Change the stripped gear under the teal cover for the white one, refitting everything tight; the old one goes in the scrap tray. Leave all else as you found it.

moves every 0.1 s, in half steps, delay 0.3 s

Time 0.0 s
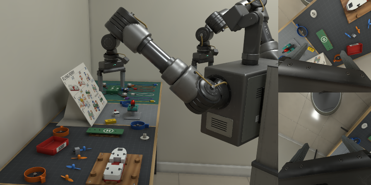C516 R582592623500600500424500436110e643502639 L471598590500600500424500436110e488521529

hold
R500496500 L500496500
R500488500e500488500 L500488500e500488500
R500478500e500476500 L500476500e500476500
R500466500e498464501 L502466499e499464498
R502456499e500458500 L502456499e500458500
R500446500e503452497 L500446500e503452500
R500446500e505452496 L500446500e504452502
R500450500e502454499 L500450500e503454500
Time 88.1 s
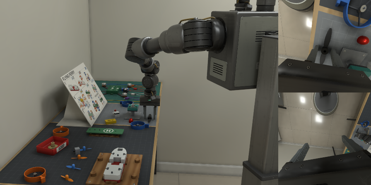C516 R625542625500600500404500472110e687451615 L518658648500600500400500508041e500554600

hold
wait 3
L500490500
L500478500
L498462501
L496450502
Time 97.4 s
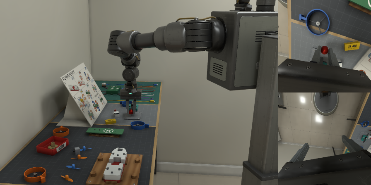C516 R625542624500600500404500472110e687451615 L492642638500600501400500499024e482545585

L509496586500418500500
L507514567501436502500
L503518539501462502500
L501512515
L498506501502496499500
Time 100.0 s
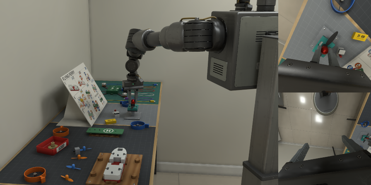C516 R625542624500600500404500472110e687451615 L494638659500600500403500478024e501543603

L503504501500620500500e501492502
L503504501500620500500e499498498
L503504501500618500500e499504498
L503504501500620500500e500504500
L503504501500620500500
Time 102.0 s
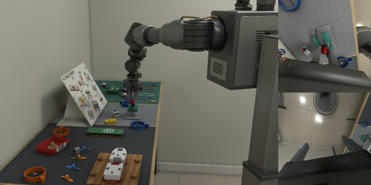C516 R625542624500600500404500472110e687451615 L494638659500600500565500424033e501539604

hold
hold
hold
hold
hold
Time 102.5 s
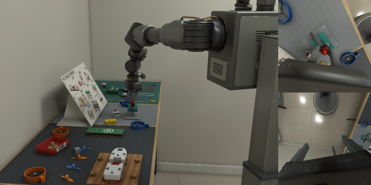C516 R625542625500600500404500472110e687451615 L494638659500600500557500418034e501538604

L500500500500470500500
L500498500500436500500
L500500500500406500500
L500500500500392500500
L500500500500386500500
L500500500500382500500
L502500499500382500500
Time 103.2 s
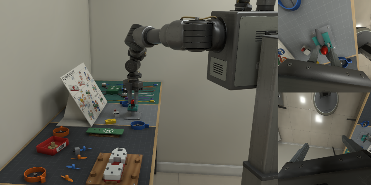C516 R625542625500600500404500472110e687451615 L494638659500600500588500453034e501542604

L502500499500382500500
L500498500500382500500
L500500500500382500500
L500498500500382500500e500506500
L502500499500384500500
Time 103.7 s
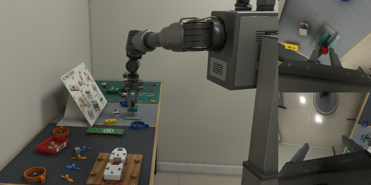C516 R625542625500600500404500472110e687451615 L494638659500600500585500552034e501547603

L500498500500382500500e499494503
L499500498500380500500
L500498500500380500500e501496502
L502500499500382500500
L501498502500382500500e503494505
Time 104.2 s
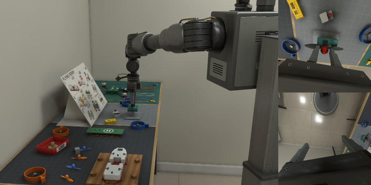C516 R625542625500600500404500472110e687451615 L494638659500600500498500600034e501548603

L500500500500382500500
L500498500500382500500e500498500
L501500497500380500500e499500498
L499498498500382500500e499498498
L500498500500388500478e502500499
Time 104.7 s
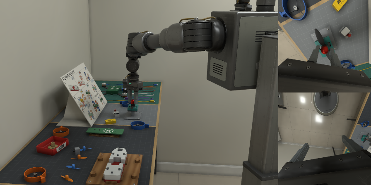C516 R625542625500600500404500472110e687451615 L494638659500600500418500558034e501548603

L500500500500424500500
hold
L500500500500518500500
L502500499500558500500
L502500499500590500500
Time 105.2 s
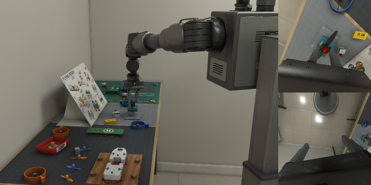C516 R625542624500600500404500472110e687451615 L494638659500600500405500467031e502548603

L502500499499608498500e498478501
L502500499499618498500
L502500499500618500500
L502500499500618500500
L500500500500618500500
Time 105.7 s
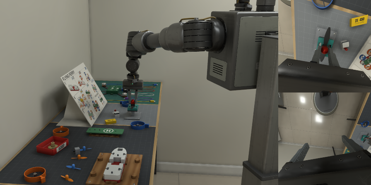C516 R625542625500600500404500472110e687451615 L494638659500600500402500519023e501546603

L500500500500618500500
L500500500500618500500
L500500500500618500500
L500500500500618500500e501496502
L500500500500618500500
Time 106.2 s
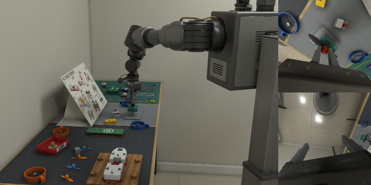C516 R625542624500600500404500472110e687451615 L494638659500600500477500597023e501539604

L500500500500618500500e500504500
L500500500500618500500
L500500500500618500500e500502500
L501500502501616502500e500504500
L501500502500620500500e502508499
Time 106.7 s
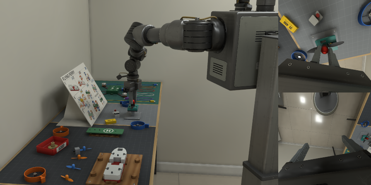C516 R625542624500600500404500472110e687451615 L494638659500600500573500568023e501538604

L501500502500620500500
L501500502500618500500e503500501
L501500502500618500500e502500499
L501500502500610500510e500502500
L503500501500580500500
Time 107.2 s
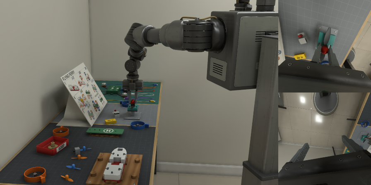C516 R625542624500600500404500472110e687451615 L494638659500600500596500471023e502538605

L503500501500540500500
L500500500500514500500
hold
hold
hold
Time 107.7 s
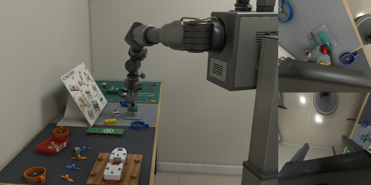C516 R625542625500600500404500473110e687452615 L494638659500600500557500418033e502538605

hold
L500500500500468500500
L500500500500434500500
L500500500500408500500
L500498500500392500500
L500500500500384500500
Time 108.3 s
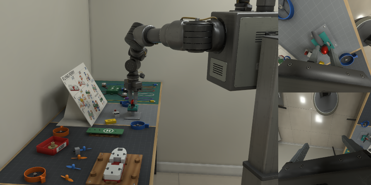C516 R625542625500600500404500473110e687452615 L494638659500600500573500431033e501539605

L500500500501384502500
L501500497500382500500
L500498500500384500500
L500500500500382500500
L500500500500382500500
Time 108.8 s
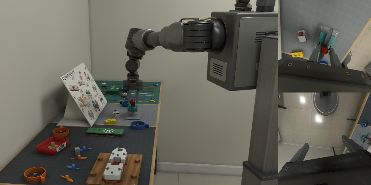C516 R625542625500600500404500472110e687452615 L494638659500600500597500524033e501545603

L500500500500382500500e502506499
L500500500500382500500
L502500499500382500500e500500500
L501500497500380500500e497498499
L500498500500382500500
